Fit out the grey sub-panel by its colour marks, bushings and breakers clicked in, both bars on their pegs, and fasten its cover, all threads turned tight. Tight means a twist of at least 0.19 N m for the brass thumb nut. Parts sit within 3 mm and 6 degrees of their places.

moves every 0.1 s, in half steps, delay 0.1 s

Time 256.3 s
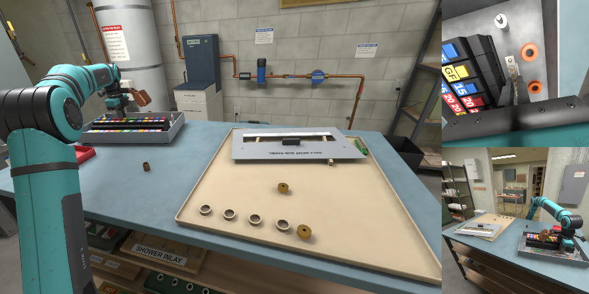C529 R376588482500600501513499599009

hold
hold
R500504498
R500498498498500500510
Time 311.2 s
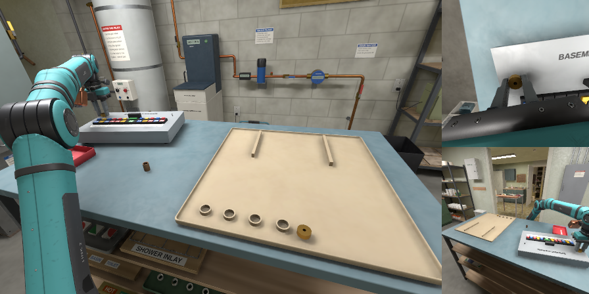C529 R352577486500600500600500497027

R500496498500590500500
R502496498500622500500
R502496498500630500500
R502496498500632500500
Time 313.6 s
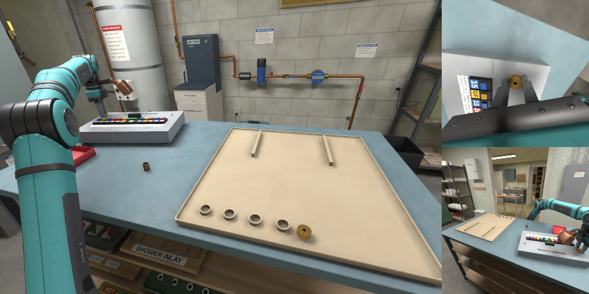C529 R352578486500600500487500599027

R500496496500632500500
R500496496500632500500
R500496496500624500500
R500496496500586500500
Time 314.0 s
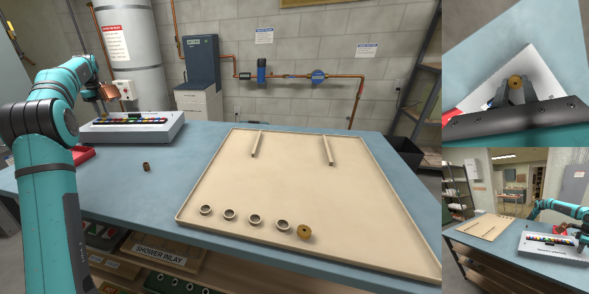C529 R352578486500600500564500577027

R500496498500542500500
hold
hold
R500496498500500500500
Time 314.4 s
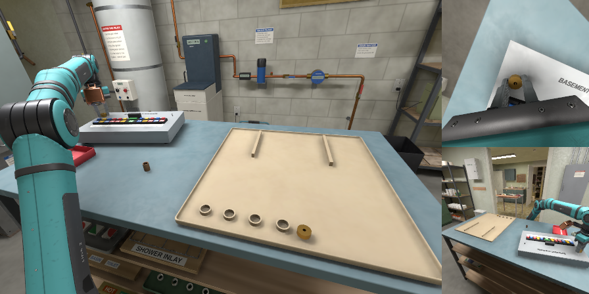C529 R352578486500600500588500548027

R500496498500500500510
R500496498500500500509
hold
hold
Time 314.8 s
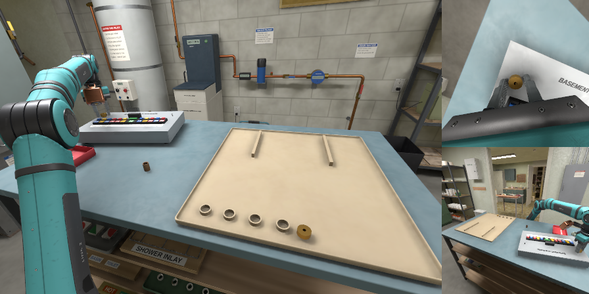C529 R352578486500600500588500548036

R502496496500492500500
R502496496500454500500
R502498496500410500500
R500498498500378500500
R500498498500370500500
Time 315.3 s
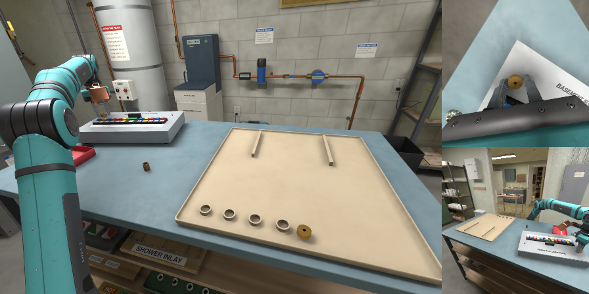C529 R352578486500600500574500567036

R500496498500368500500
R500496496502368500500
R500496496502368500500
R500496496502368500500
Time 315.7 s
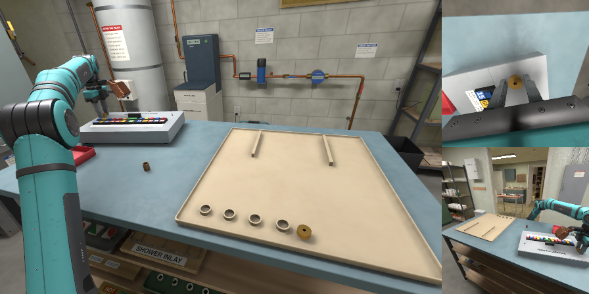C529 R352578486500600499502501600036

R500496498500368500500
R502496498500368502500
R502496498500368502500
R502496496502368502500
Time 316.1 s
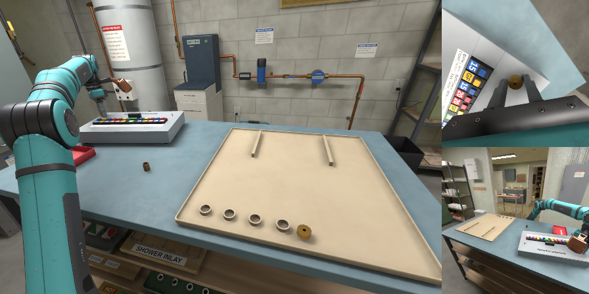C529 R352578486500600499428501569036

R500496496502368500500
R500496496502368500500
R500496498500368500500
R500498498500368502500
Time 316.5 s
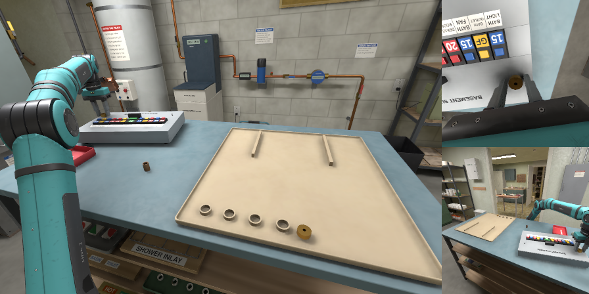C529 R352578486500600500400500494036

R500498498500368502500
R502498496500368502500
R502496496500368500500
R500496498500368500500
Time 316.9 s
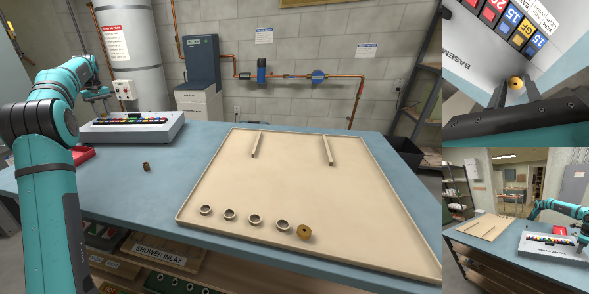C529 R352578486500600500436500423036

R500496498500368500500
R500496498500368500500
R502496496500368500500
R500496496500368500500
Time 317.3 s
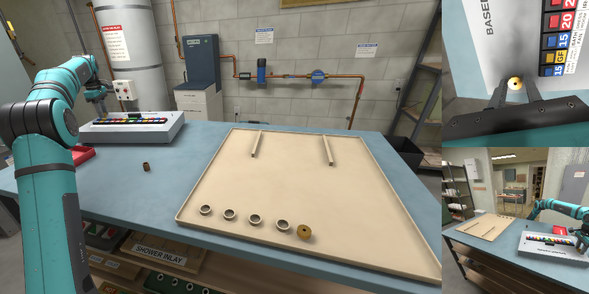C529 R352578486500600500513500401036

R500496498498368500500
R500496498498368500500
R500496498500368500500
R500498496500376500500
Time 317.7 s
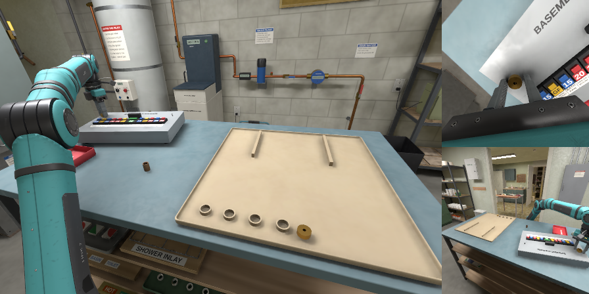C529 R352578486500600500582500443036

R500496496500414500500
hold
hold
R502496498500500500464
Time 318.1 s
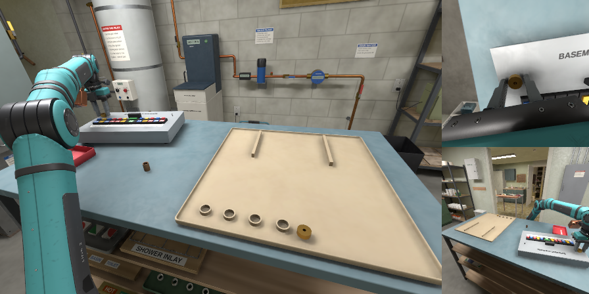C529 R352578486499600500600500497036

hold
hold
hold
R500498498500508500500
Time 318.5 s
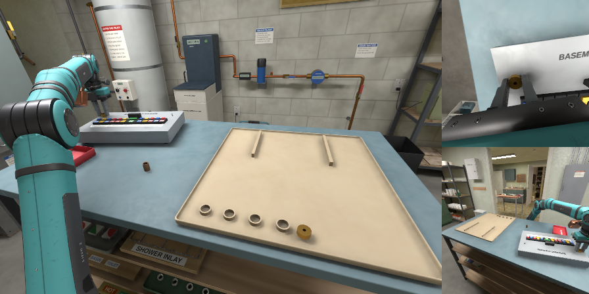C529 R352578486500600500600500498027

R500498498500546500500
R500498498500590500500
R502498498500622500500
R502498498500630498500
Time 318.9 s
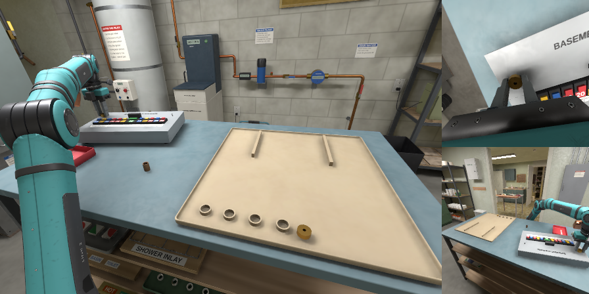C529 R352578486500600500593500464027

R502498498500632498500
R502498496500632498500
R502498496500634498500
R502498496500634500500
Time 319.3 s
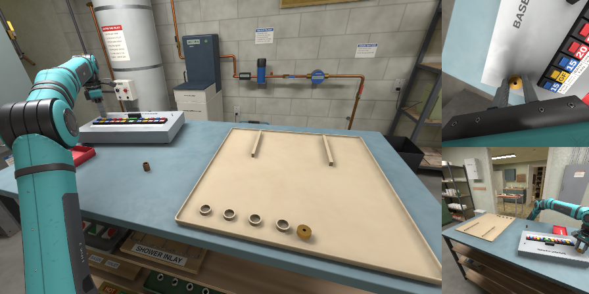C529 R352578486500600500538500408027

R502498496500634500500
R502498496498632500500
R502498496498632500500
R502498496498632500500
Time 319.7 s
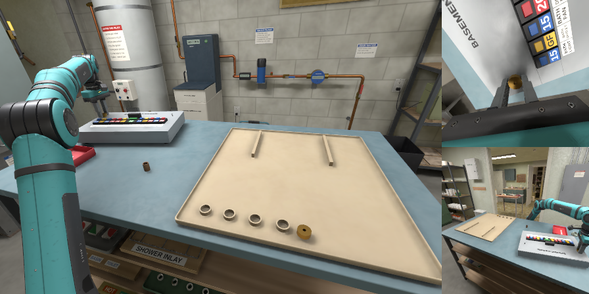C529 R352578486500600500458500409027

R502498496498634500500
R502498496498634500500
R502498496498634500500
R502498496498632500500
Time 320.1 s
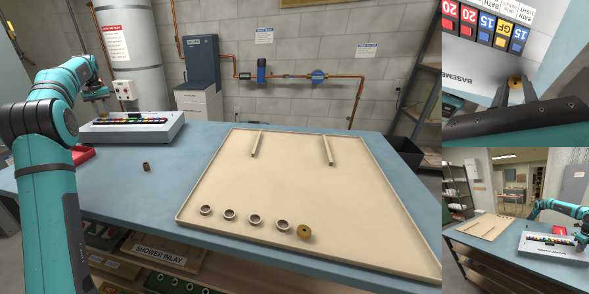C529 R352578486500600500405500469027

R502498496498632500500
R502498496500632502500
R502498496500634502500
R500498496500634502500
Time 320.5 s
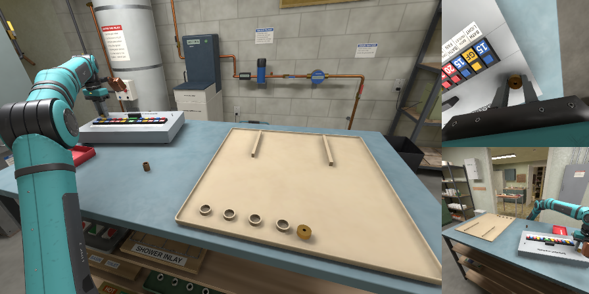C529 R352578486500600500413500549027

R500498496500632502500
R500498496500632502500
R500498496500632502500
R500498496500632502500
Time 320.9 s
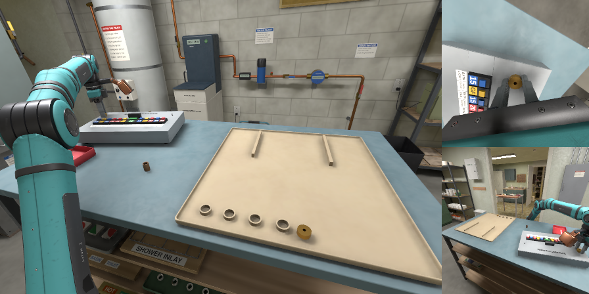C529 R352578486500600500477500597027

R500498496500632500500
R500498496500632500500
R500498496500632500500
R500498496500624500500
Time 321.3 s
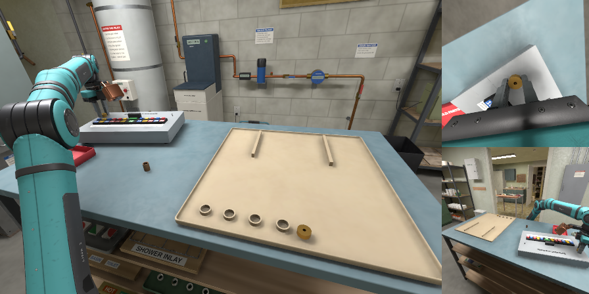C529 R352578486500600499555500583027

R500498498500586500500
R502498498500542500500
hold
hold
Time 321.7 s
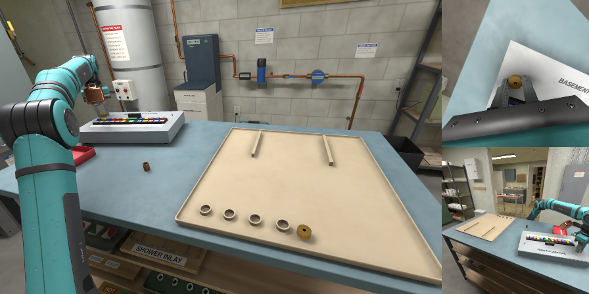C529 R352578486500600499588500548027

hold
R500496496502500500510
R500496496502500500509
hold
R500496498500500500500
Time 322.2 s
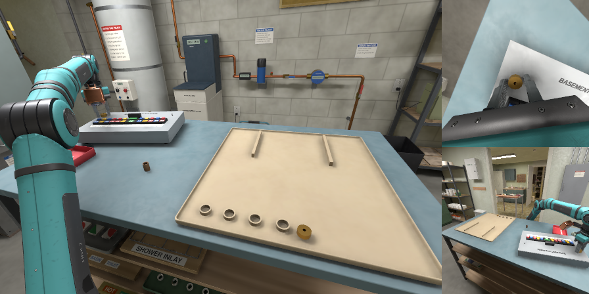C529 R352578486500600500588500548036

R500496498500480500500
R500498498500442500500
R502496496500408500500
R502496496500392500500
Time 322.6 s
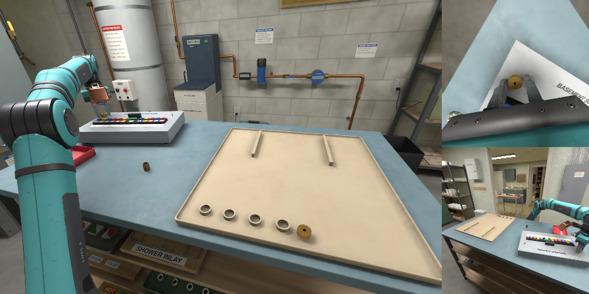C529 R352578486500600500576500564036

R500496498500388500500
R500498498500388500500
R500498498502388500500
R500496496502388500500
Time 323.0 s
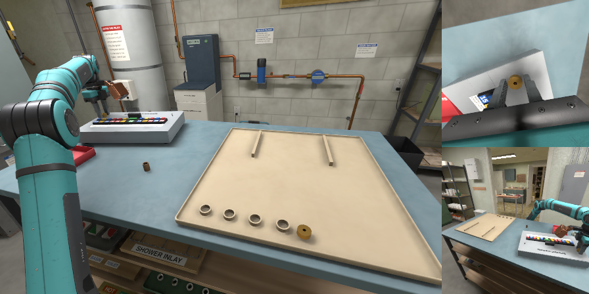C529 R352578486500600499518501598036

R500494496502388500500
R500496496500388500500
R500498498500388500500
R502498498500388500500
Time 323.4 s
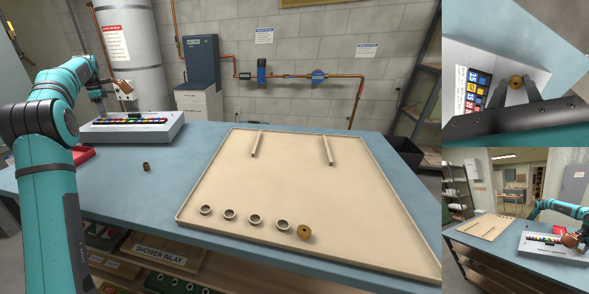C529 R352578486500600499450501587036

R500496498502410502500
R500496496502446502500
hold
hold
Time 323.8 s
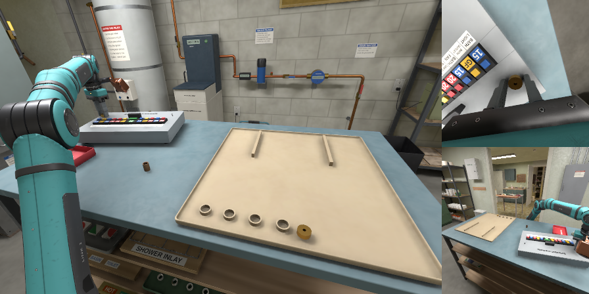C529 R352578486500600500415500552036

R502496498500502500464
hold
hold
hold
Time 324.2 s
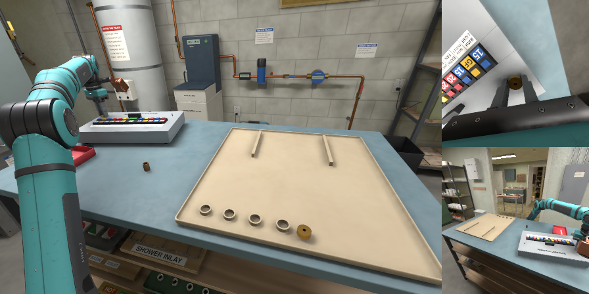C529 R352578486500600500415500552027

R502496498500514500500
R502496498500538500500
R502496498500560500500
R502496498500572500500
R502496498500560500500
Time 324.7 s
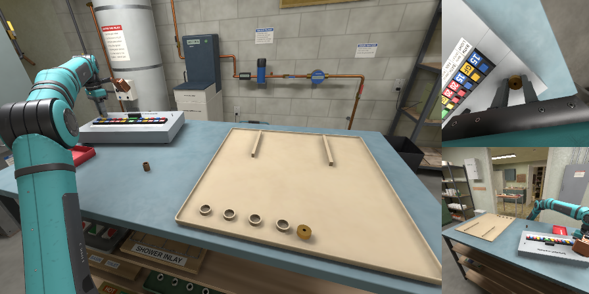C529 R352578486500600500426500567027

R502496496500536500500
hold
R502496496500504500500
hold
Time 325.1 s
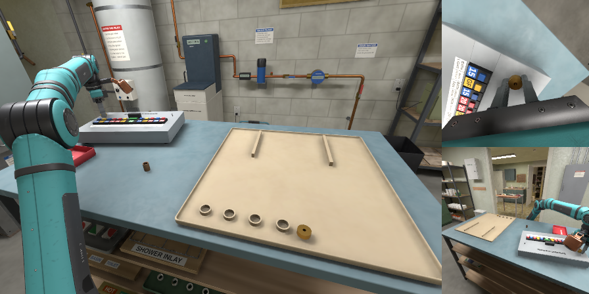C529 R352578486500600500446500584027

hold
R502496498500540500500
R502496498500578500500
R502496498500608500500
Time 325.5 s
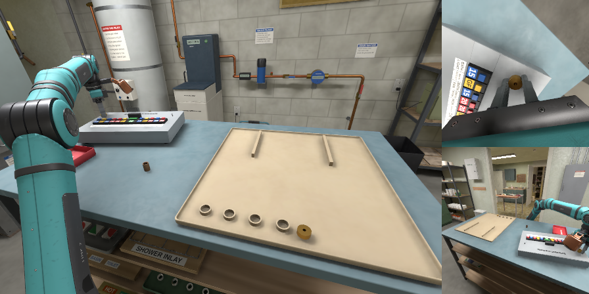C529 R352578486500600500450500587027

R502496496500606500500
R502496496500574500500
R502496496500538500500
hold
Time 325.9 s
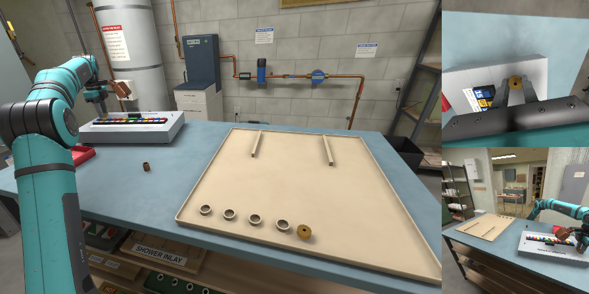C529 R352578486500600500509500600027

hold
hold
R502496496500538500500
R502496496498578500500
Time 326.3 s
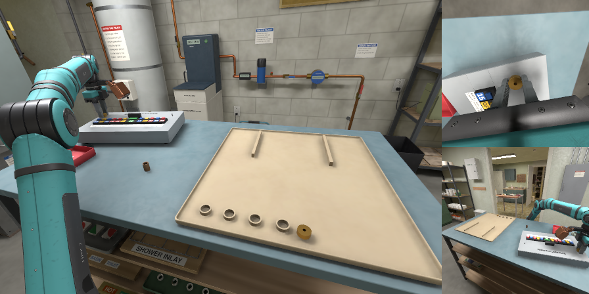C529 R352578486500600500514500599027

R502496496498608500500
R502496496498606500500
R502496496498574500500
R502496496498538500500
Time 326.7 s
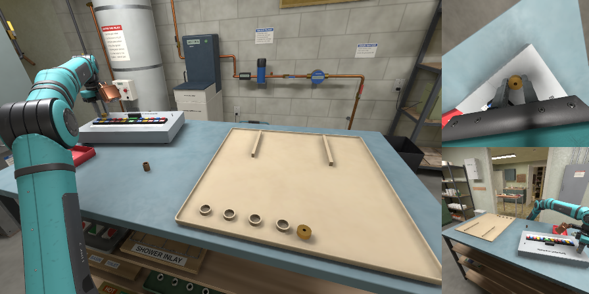C529 R352578486500600500562500578027

hold
hold
hold
R502496496498500500510
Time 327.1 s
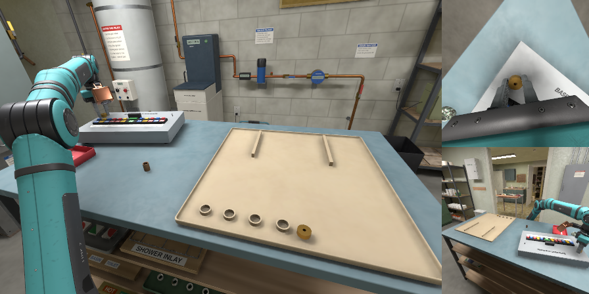C529 R352578486500600500574500567027

R502496496498500500509
hold
hold
R500496496500478500500
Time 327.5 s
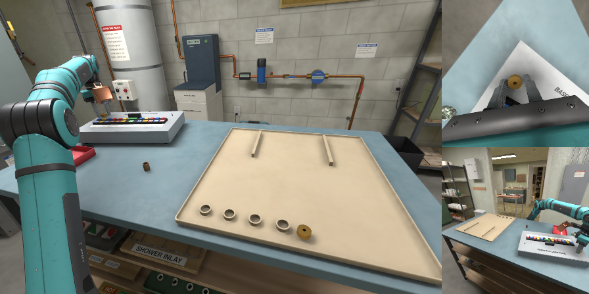C529 R353578486500600500574500567036

R500496496502436500500
R500496496502396500500
R500496498500378500500
R500496498500374500500
